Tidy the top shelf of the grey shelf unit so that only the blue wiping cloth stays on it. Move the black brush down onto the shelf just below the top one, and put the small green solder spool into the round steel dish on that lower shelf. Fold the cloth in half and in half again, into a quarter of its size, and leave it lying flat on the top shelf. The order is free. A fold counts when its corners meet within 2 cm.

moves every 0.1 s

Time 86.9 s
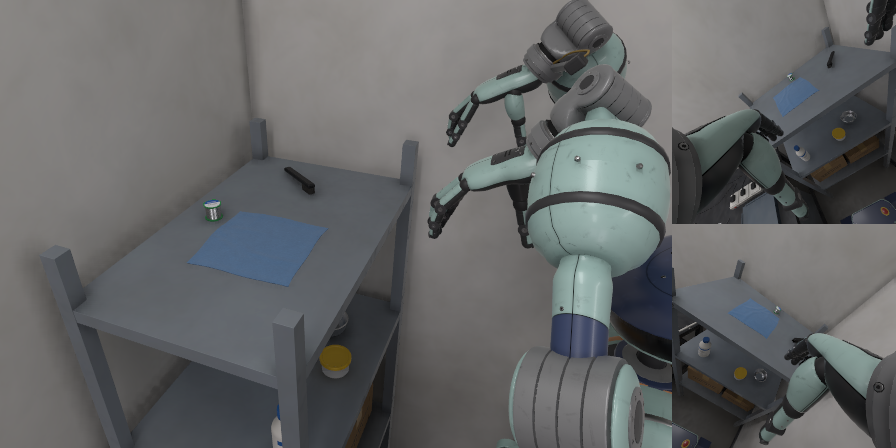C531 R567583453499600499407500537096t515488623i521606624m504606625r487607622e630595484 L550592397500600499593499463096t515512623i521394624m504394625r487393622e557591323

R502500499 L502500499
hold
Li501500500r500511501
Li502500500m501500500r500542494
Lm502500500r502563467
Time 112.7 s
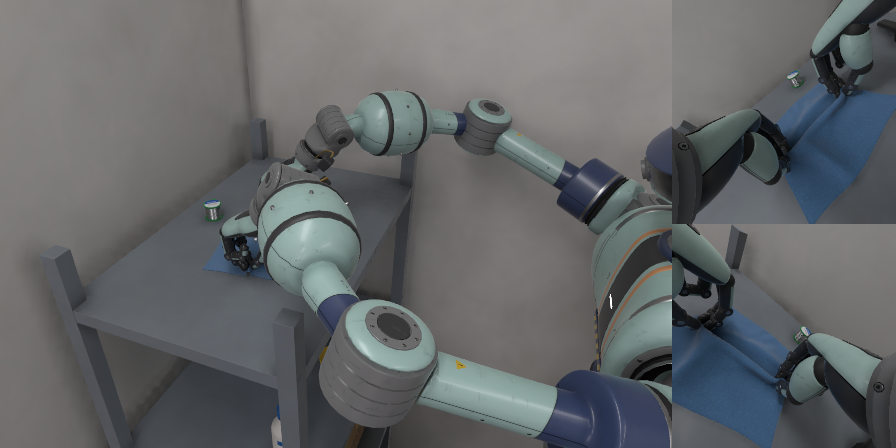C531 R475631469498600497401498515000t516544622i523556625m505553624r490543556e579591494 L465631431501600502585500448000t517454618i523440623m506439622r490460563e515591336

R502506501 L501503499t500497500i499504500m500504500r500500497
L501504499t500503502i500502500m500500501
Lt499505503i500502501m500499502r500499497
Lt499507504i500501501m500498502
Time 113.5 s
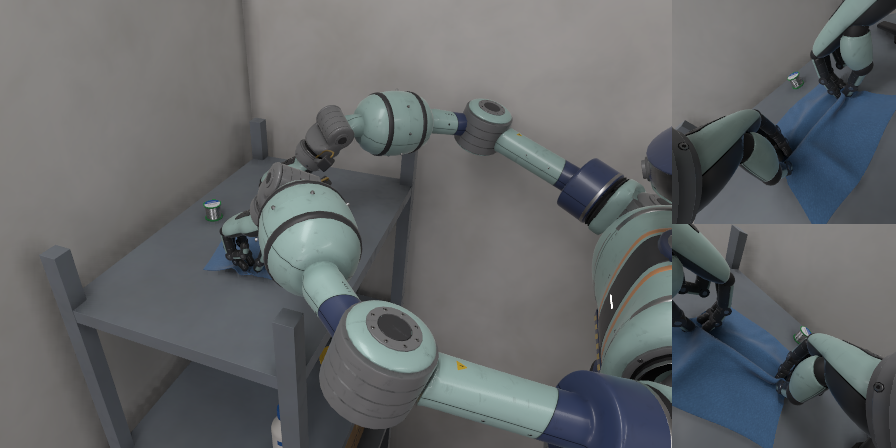C531 R475631468498600497401498515000t516544622i523556625m505553624r490543556e579591494 L465631431500600502585501448006t515461622i523440624m506440624r490460560e515591336

Lt500511502m500495502r500500506
L500505499t500510502i500495501
Lt500505502i500499501m500499502
Lt500499500i500501500m500500501
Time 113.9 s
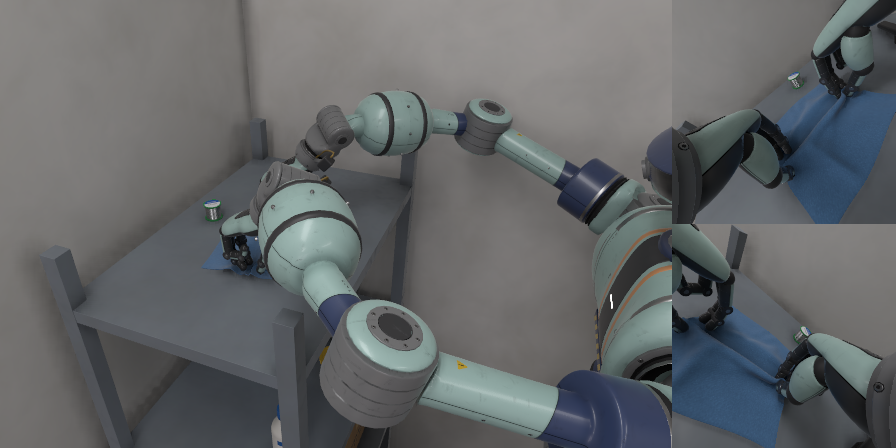C531 R475631469498600497401498515000t516544622i523556625m505553624r490543556e579591494 L465631431500600502585501448016t515468624i524436625m506437625r490460566e515591336

L501506500t501487496i499507498m500505498r500500498
Lt502477491i498512496m500510495r500500497
L501505500t503478491i498511496m500510495r500500497
Lt502487495i499508498m500507498r500500497
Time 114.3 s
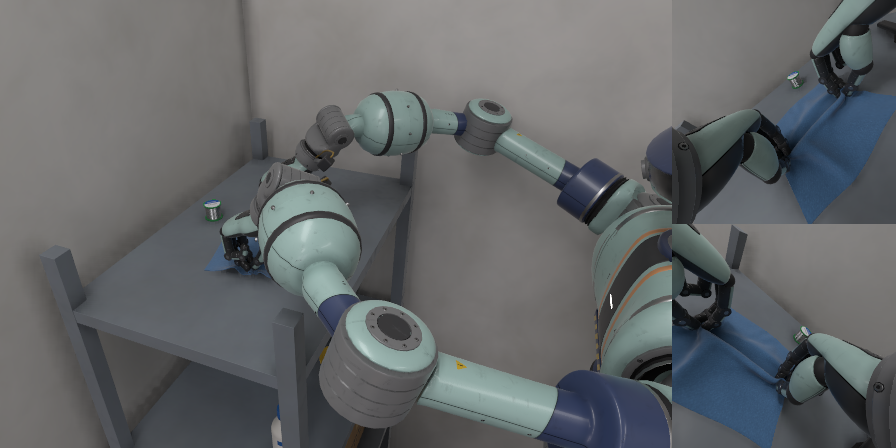C531 R475631469498600497401498515000t516544622i523556625m505553624r490543556e579591494 L465631431500600502585501448000t516454619i523442623m506446621r490460563e515591336

Lt502487495r500500497
Lt502486494i499510497m499504499r500500497
Lt502485493i498511496m499505498r500500497
L500505500i498512496r500499497
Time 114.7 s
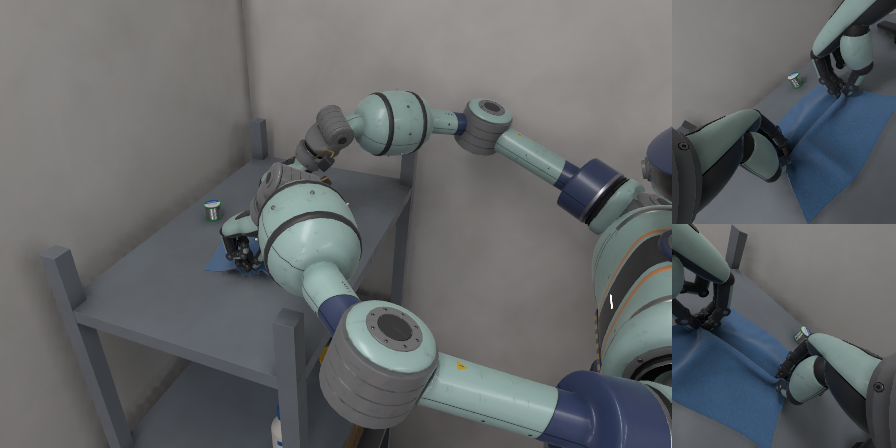C531 R475631469498600497401498515000t516544622i523556625m505553624r490543556e579591494 L465631431500600502585501448000t516454620i523442624m505448621r490460559e515591336

Lt502485493
Lm500504499r500499498
Lt502484493i497512496m500504499
L501506500r499499499
Lt502483492i498513495m500505498
Li498514495r500499499
Lr500499499
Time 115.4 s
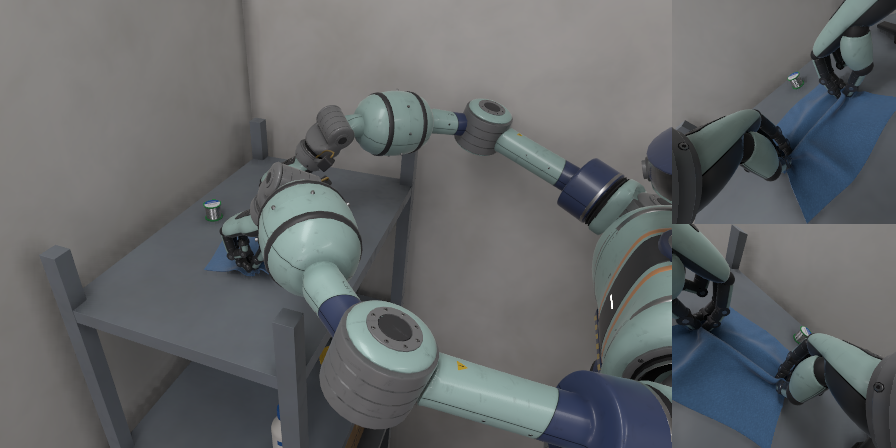C531 R475631468498600497401498515000t516544622i523556625m505553624r490543556e579591494 L465631431500600503585501448000t517454621i524443625m505450622r490457556e515591336

Lt502482492
Lm500505498
hold
Lt502482491i497515494m500506497
hold
hold
Lt501481491
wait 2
R501501501 L501501500
R501496501 L501496499
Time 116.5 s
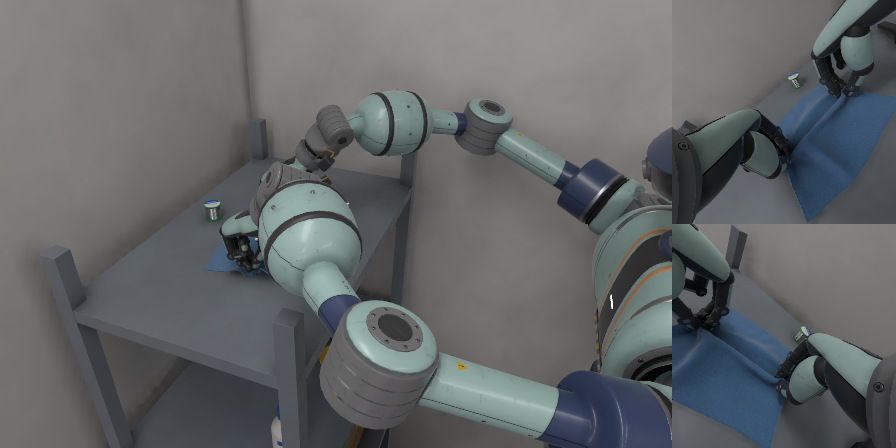C531 R475630469498600497401499515000t516544622i523556625m505553624r490543556e579591493 L465631431500600502585501448000t517453622i525442625m506450622r490457555e515591336

R501491501 L501491500i496516494m499507497
R503488500 L502488499
R504491499 L504490498
L504495498t502480490i496516494
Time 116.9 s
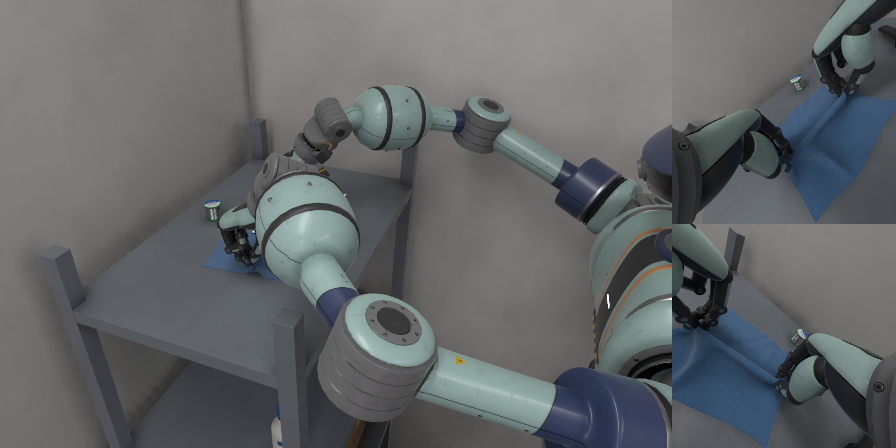C531 R475627469499600497401499515000t516544622i523556625m505553624r490543556e579590493 L465627431501600502585500448000t517453622i524442626m506451622r490457555e516589336

hold
Li497517494
hold
Lm500506497
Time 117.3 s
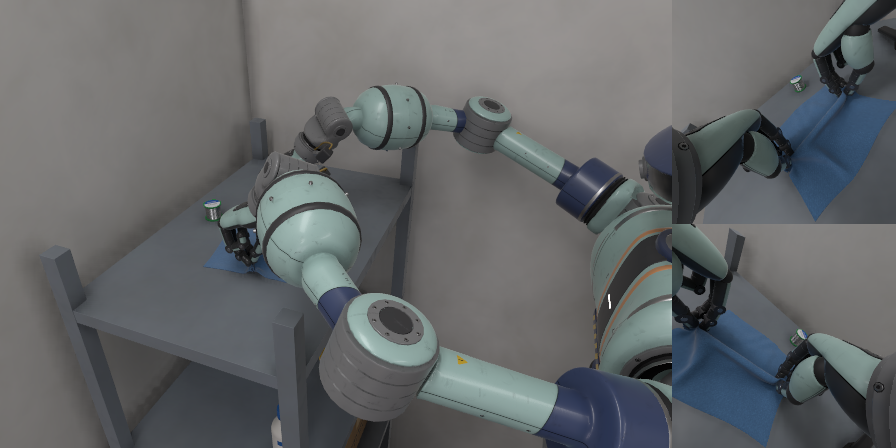C531 R475627469499600497401499515000t516544622i523556625m505553624r490543556e579590493 L465627431501600502585500448000t516453622i525443626m506451622r490457555e516589337

hold
L504498498m499507496
hold
R502500499
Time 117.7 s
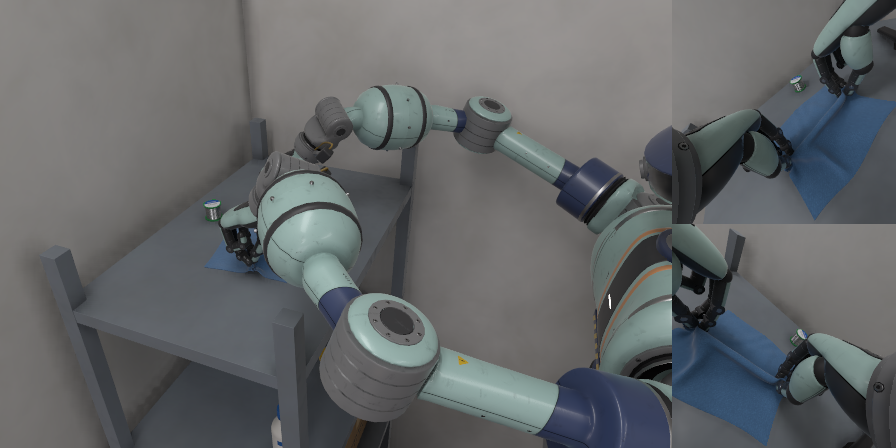C531 R475627469499600497401499515000t516544622i523556625m505553624r490543556e579590493 L465627431501600502585500448000t516453622i526444626m505452622r490457555e516589336

Lt502480490
hold
hold
hold
hold
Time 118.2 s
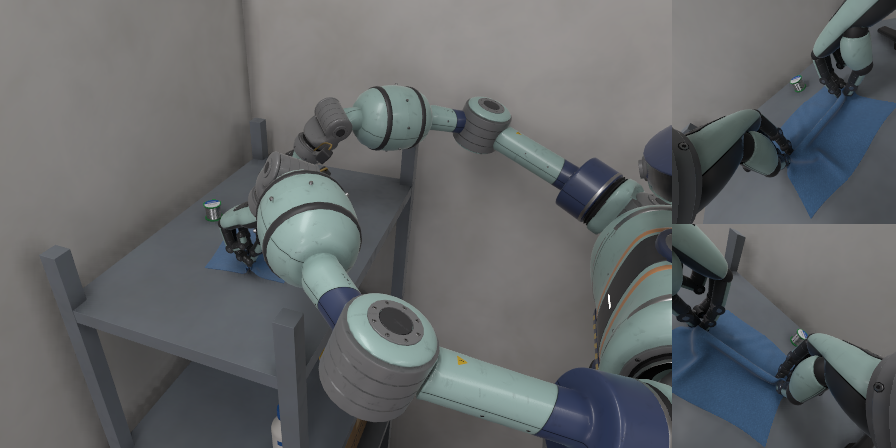C531 R475627469499600497401499515000t516544622i523556625m505553624r490543556e579590493 L465627431501600502585500448000t516450621i526444626m505454621r490457555e516589336

hold
hold
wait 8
L502498499t502487494i495513495m500502499r500500501
L502496499500500499500t500504500i497502498m501491503r500501505
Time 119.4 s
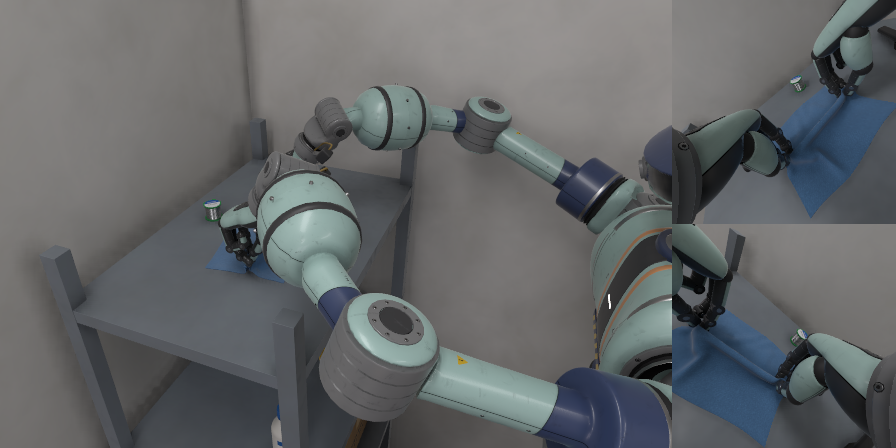C531 R475627469499600497401499515000t516544622i523556625m505553624r490543556e579590493 L465627431501600502585500448000t516450621i526444626m505453621r490457556e516589336

L502497500t499521503i498491499m501482504r500503509
L501499501t499526504i499488499m501479504
L501502501t498526504i499489500r500501505
L501503501t500511501i500494500
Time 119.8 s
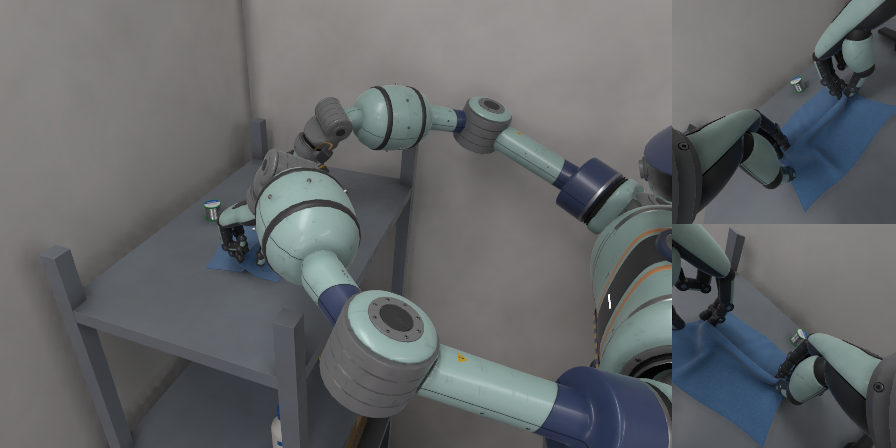C531 R475627469499600497401499515000t516544622i523556625m504553624r490543556e579590493 L465627431502600501585499448026t515474625i524432625m506433625r490460565e516589337

L502505500t500502500i500499500
L502506500m500499500
L502506500
L501505500
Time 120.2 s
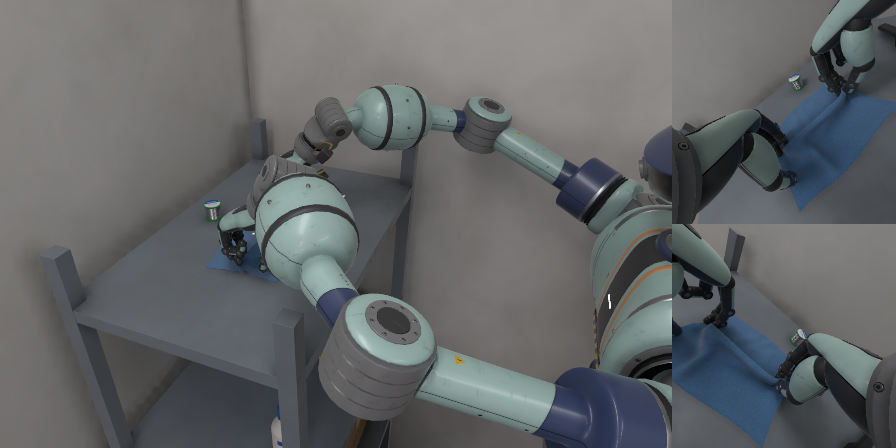C531 R475627469499600497401499515000t516544622i523556625m504553624r490543556e579590493 L465629432502600502585499448030t515476625i524431625m506431625r490460566e515590338

hold
L502501499
hold
hold
L502495499m501498501
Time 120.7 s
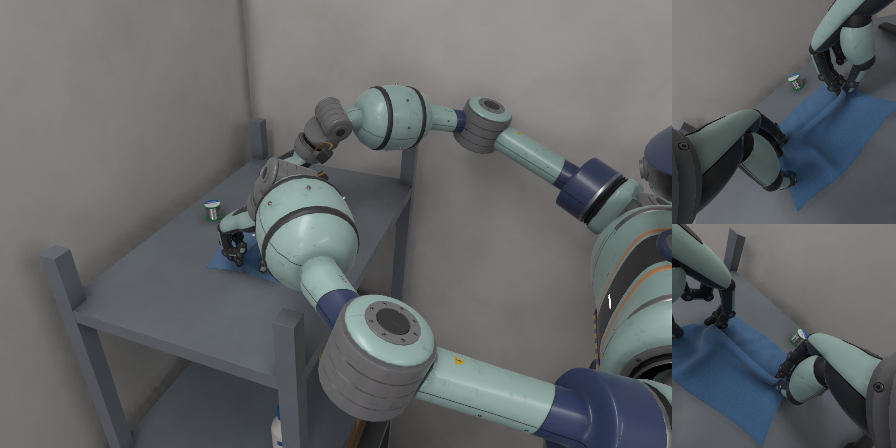C531 R475627469499600497401499515000t516544622i523556625m504553624r490543556e579590493 L464630432501600502585500448030t515476625i524431625m506432625r490460566e515590338

L502490500t500501500i500499500m501496501
L500485501t500503500i500497500m500495501
L498484501m500498500
L497486502
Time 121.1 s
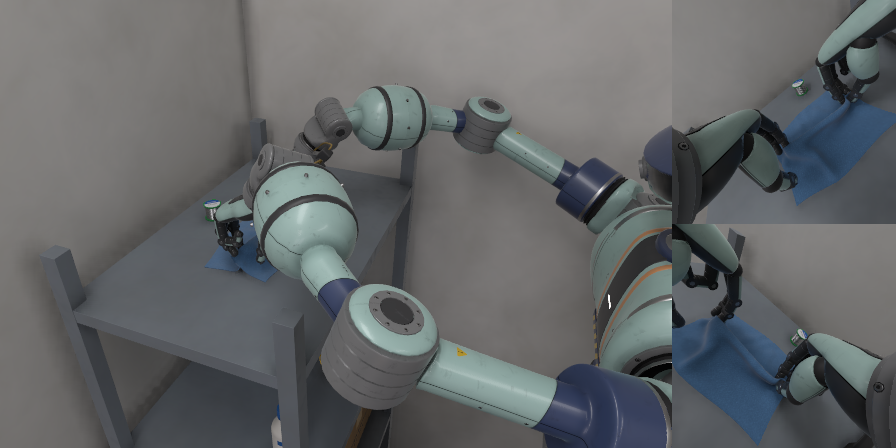C531 R475627469499600497401499515000t516544622i523556625m504553624r490543556e579590493 L463624433502600502585499448036t515478625i524428625m507427626r490460566e516588339

L497490502
L498495501
hold
hold
hold
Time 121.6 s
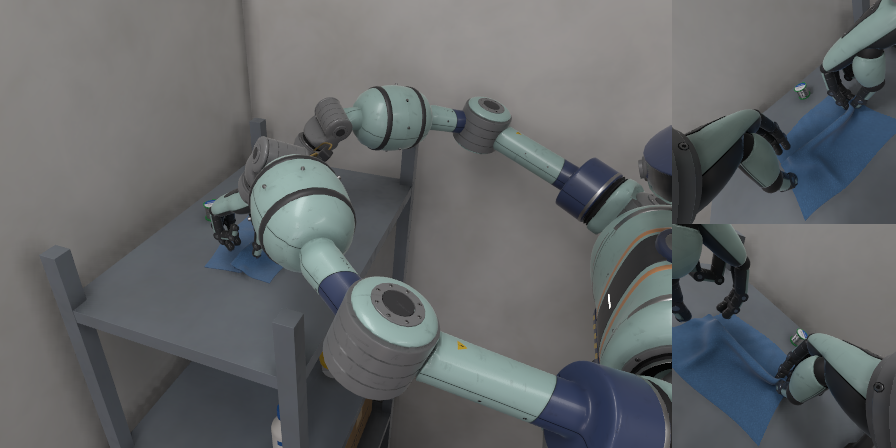C531 R475627469499600497401499515000t516544622i523556625m504553624r490543556e579590493 L462622433502600502585499448036t515479625i524428625m507427626r490460566e517588341

L502501497500498500500t500501500i500499500m500499500
L501503497499496500500t500505500i500496500m500496500
L501505497t500508500i500492500m500492500
L501508498t500508500i500493500m500493500
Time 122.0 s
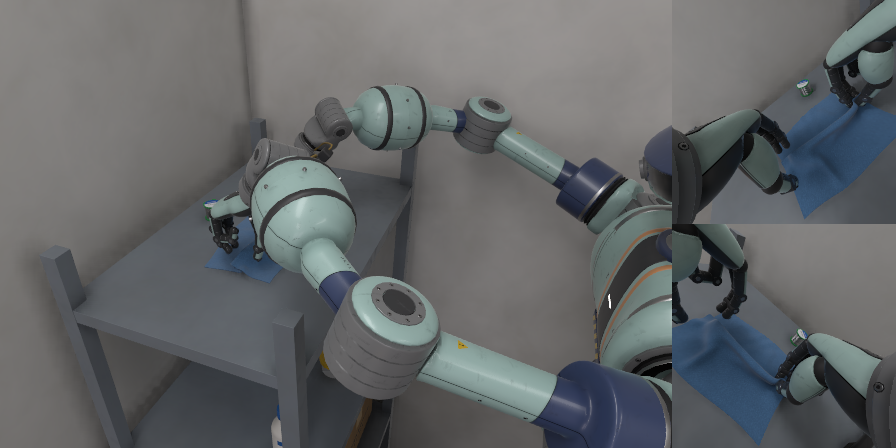C531 R475627469499600497401499515000t516545622i523556625m504553624r490543556e579590493 L461624433502600501587499451045t515483625i524423625m507423626r490460566e517588342

L501511498
L502512498i500498500
L502510498
L502507499
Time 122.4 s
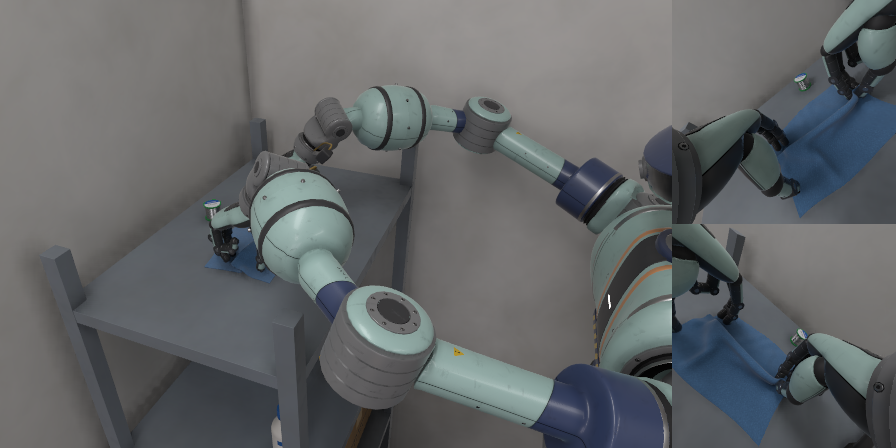C531 R475627469499600497401499515000t516544622i523556625m504553624r490543556e579590493 L461629432502600501587499451054t514488625i524419625m507419626r490460566e516590341

L502505500
hold
L503501499
Lt501501500i500499500m500498500
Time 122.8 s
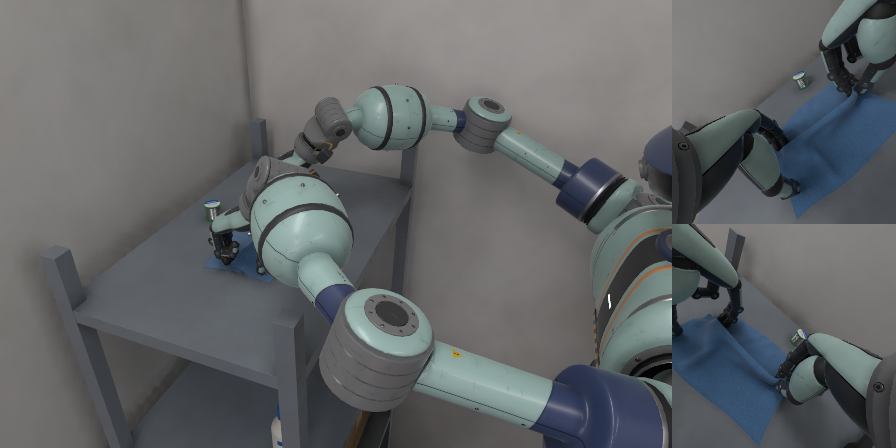C531 R475627469499600497401499515000t516544622i523556625m504553624r490543556e579590493 L461630433502600501587499451054t514488625i524419625m507419626r490460566e515591340

L502500498t501505500i500495500m499494500
Lt500506500i500494500m499492500
Lm499493500
hold
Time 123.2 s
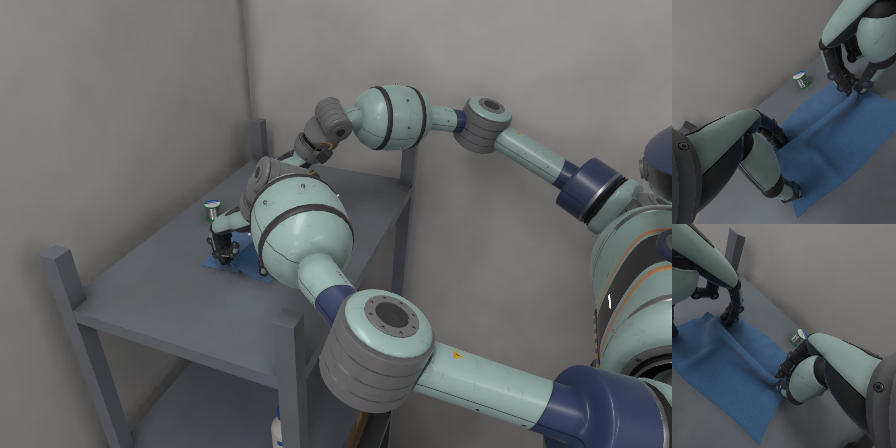C531 R475627469499600497401499515000t516545622i523556625m504553624r490543556e579590493 L461630432501600501587499451066t515493625i524413625m506412625r490460566e515591340

Lm500497500
Lt500502500i500498500m501496500
Lt500505500i500494500m501493499
Lt500505500m500493499
